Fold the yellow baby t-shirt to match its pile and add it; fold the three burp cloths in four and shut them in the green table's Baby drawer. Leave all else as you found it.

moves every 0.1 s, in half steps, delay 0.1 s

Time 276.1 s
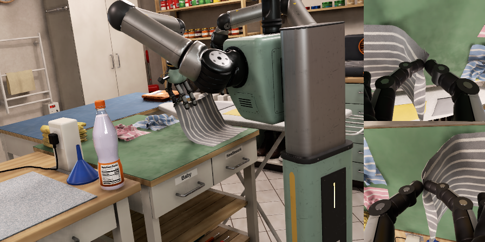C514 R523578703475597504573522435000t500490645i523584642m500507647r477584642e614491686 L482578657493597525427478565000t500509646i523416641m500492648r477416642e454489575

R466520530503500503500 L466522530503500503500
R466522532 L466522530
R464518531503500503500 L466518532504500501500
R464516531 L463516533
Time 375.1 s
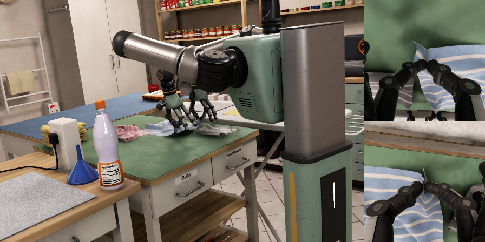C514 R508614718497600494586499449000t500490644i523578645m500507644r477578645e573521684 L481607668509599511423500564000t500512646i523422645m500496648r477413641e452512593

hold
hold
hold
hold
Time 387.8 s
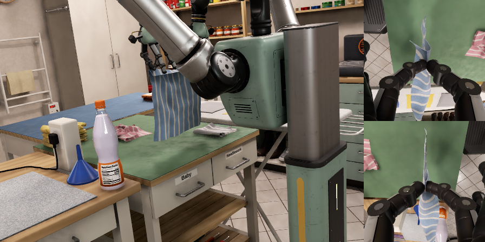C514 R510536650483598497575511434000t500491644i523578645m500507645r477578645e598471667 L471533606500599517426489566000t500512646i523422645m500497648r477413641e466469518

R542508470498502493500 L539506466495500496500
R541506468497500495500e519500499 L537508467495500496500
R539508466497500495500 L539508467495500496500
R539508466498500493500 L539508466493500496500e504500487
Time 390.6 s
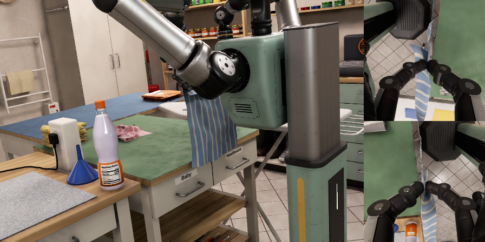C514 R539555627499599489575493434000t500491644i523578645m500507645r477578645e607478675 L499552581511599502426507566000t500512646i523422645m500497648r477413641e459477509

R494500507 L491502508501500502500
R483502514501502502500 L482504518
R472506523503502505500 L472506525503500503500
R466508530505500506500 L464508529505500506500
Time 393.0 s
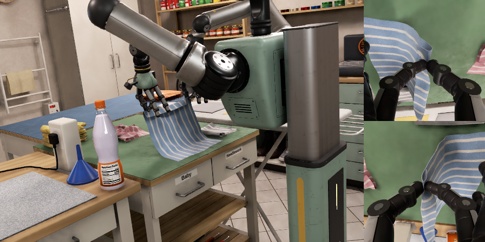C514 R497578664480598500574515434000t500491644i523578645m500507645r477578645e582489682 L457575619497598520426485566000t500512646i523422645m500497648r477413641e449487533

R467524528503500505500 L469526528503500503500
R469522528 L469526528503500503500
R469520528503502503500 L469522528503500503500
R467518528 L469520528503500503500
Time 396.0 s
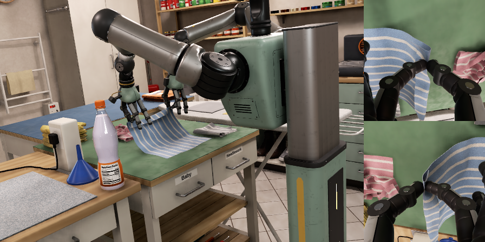C514 R476589682476597503573520435000t500491644i523578645m500507645r477578645e567496681 L438587636494597524427480565000t500512646i523422645m500497648r477413641e448495546

R520504483497500497500 L520500483499500498500
R528504475497500497500 L528500475497500495500
R532506470497500495500 L534502468495500494500
R534510468495500494500 L537504467495500494500
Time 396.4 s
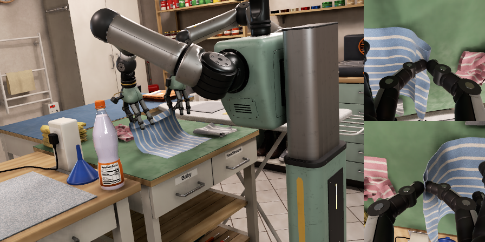C514 R480590679477597501573518434000t500491644i523578645m500507645r477578645e569496682 L441588633496597523426482565000t500512646i523422645m500497648r477413641e447495544

R536510471493498494500 L534506468495500494500
R536512471495498494500 L534508470495500494500e498498491
R534512470495500494500 L536510469495500494500
R534512470495500494500 L536512469495500494500
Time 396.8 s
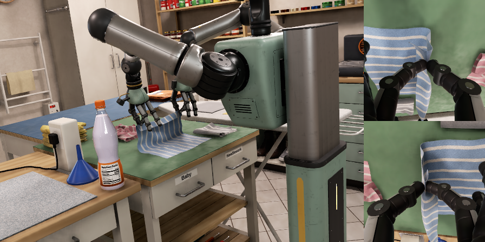C514 R487593672481598498574513434000t500491644i523578645m500507645r477578645e572496684 L449589626500598519426487566000t500512646i523422645m500497648r477413641e446495540

R534514470495500494500 L534514470495500496500
R531516472495500496500e507502504 L532518470495500496500
R531518473495500496500 L531520472495500494500
R528520475495500494500 L531522473495500494500
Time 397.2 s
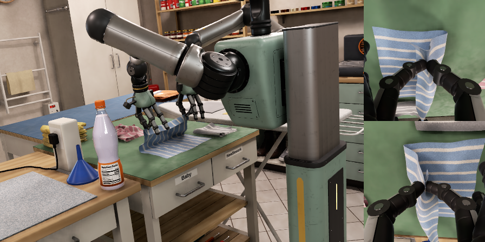C514 R494596666485599495574508434000t500491644i523578645m500507645r477578645e574497685 L456593619503599516425491566000t500512646i523422645m500497648r477413641e445495538

R528524477495500494500 L529526473495500494500
R525526478495500494500 L526528474495500494500
R525526478495500494500 L526530476495500494500
R525528480 L526534476
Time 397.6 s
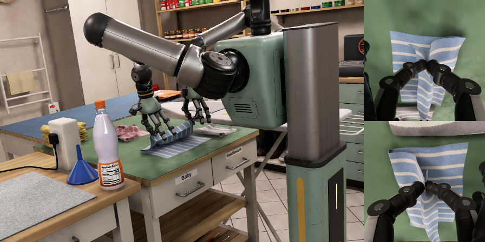C514 R500601661489599491575503434000t500491644i523578645m500507645r477578645e575499686 L462599614507599512425497566000t500512646i523422645m500497648r477413641e443498537

R522530481499500498500 L525534478499500498500e494514505
R519528485 L522532481
R517526486 L517528484
R514520489 L514524489
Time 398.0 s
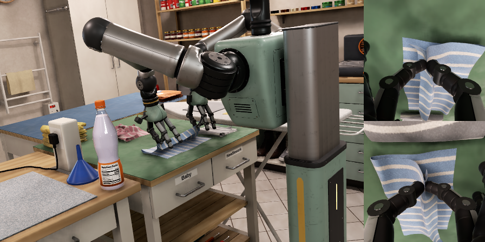C514 R505608657491599490575500434000t500491644i523578645m500507645r477578645e575503688 L467606610509599511425499566000t500512646i523422645m500497648r477413641e442502538

R509514492 L510516493
L506508495
hold
L501498498
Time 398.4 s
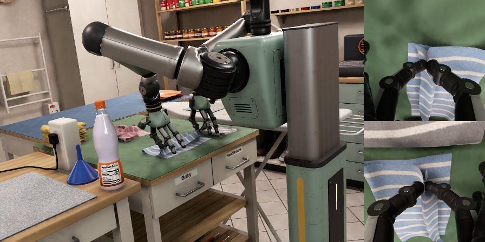C514 R507611656491599490575500433000t500491644i523578645m500507645r477578645e575505689 L469610608509599511425499566000t500512646i523422645m500497648r477413641e441504538

hold
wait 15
R506500500 L506500502
R510500503 L508500502
R512500503 L509500505
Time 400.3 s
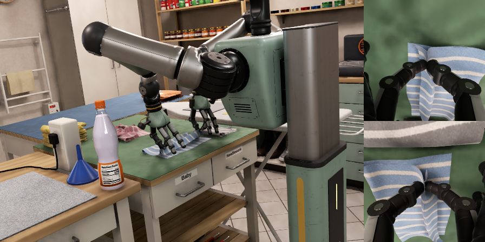C514 R507612656491599490575500434000t500491644i523578645m500507645r477578645e576505689 L470611609509599511425499566000t500512646i523422645m500497648r477413641e441504539

R512502503 L509502505
R508506502 L508504502
R504508501 L504506501
R501510502 L502510501
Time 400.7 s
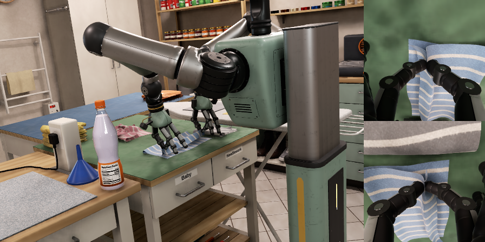C514 R509613657491599490575500434000t500491644i523578645m500507645r477578645e577506690 L471611610509599511425499566000t500512646i523422645m500497648r477413641e441505541

R499510502 L502510501
R500510500 L500508500
R500506500 L500506500
hold
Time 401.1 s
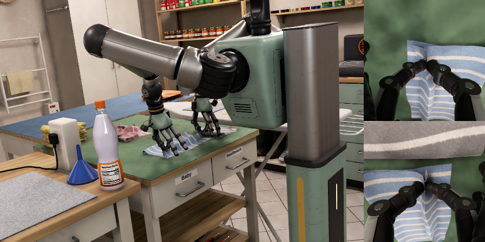C514 R509615657491599490575500434000t500491644i523578645m500507645r477578645e576507690 L471613610509599511425499566000t500512646i523422645m500497648r477413641e441506541

R502500499
hold
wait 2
Rt500506497i500502499m500489495r500502499 L501498498498500499500t500489495i500499499m500516491r500499499
R503498497t500498499i500511495m500499498r500511495 L503498497t500498497i500489495m500503495r500494496
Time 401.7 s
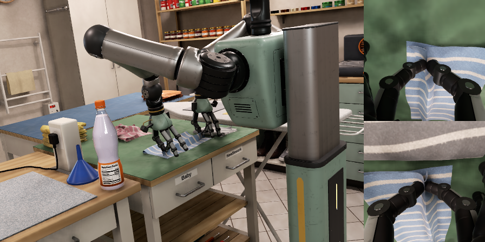C514 R509615658491599490575500434000t500491644i523578645m500507645r477578645e576507690 L471614610509599511425500566000t500512646i523422645m500497648r477413641e441506542

R504498495t500489501i500517490m500511501r500521488 L506498495t500508499i500486492m500487499r500488491
R504498495t500485501i500520487m500516501r500517490 L506498495t500513500i500482489m500481500r500487490
R506498495t500486502i500516488m500516502r500512491 L504498495t500514500i500487491m500480501
R506498495t500491501m500509501r500506494 L504500493t500509500i500488491m500488500r500493494
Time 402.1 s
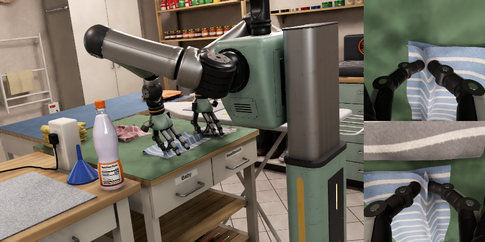C514 R509615657491599490575500434013t500484644i523592637m500514646r477595636e576507690 L472614610509599510425500566010t500516644i523409638m500489646r477404635e441506542

R506500495r500506495 L506500493t500504500m500495500r500496496
R504500493e497494497 L506498493r500497497
R506498493 L506498495
L506498495
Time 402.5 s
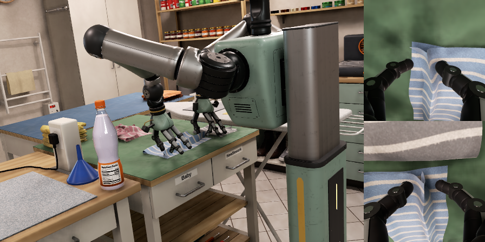C514 R510616656491599490575500434030t500475645i523602629m500523646r477603629e577506690 L473614609509599510425500566030t500525645i523398630m500477647r477398630e441506541

R504498495499500502500 L504498495500502500500
L504500495
R503498497
R503498497 L503498497
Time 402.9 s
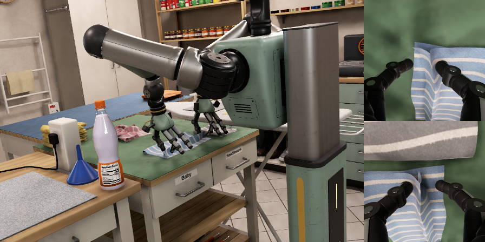C514 R511616655490599489575500434030t500475645i523602629m500523646r477603629e577507690 L473614608509599510426500567030t500525645i523398630m500477647r477397629e441506541

hold
hold
hold
R501488498499500498500 L502488501501500498500
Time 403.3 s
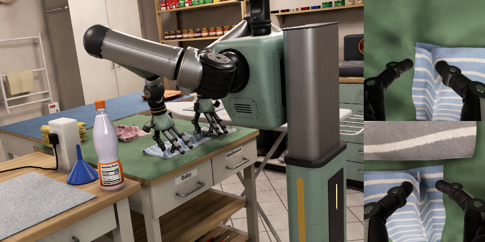C514 R511615655490599489575500434030t500475645i523602629m500523646r477603629e577507690 L473614608509599510426500567030t500525645i523398630m500477647r477397629e441506541

R497476497 L503480503499500498500
R492476493499498498500 L504480507499500498500e508486509
R489482488499498498500 L505484512499500498500
R482490482499500498500 L507490519
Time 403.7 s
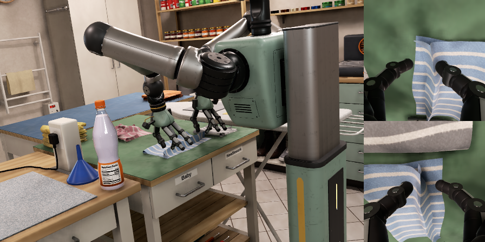C514 R509611654492599488575498434030t500475645i523602629m500523646r477603629e576504689 L474610610511599509426502567030t500525645i523398630m500477647r477397629e442504542

R476494474 L512496524
R472498467 L517500526
R470498466 L517500526
R470498466 L520498525
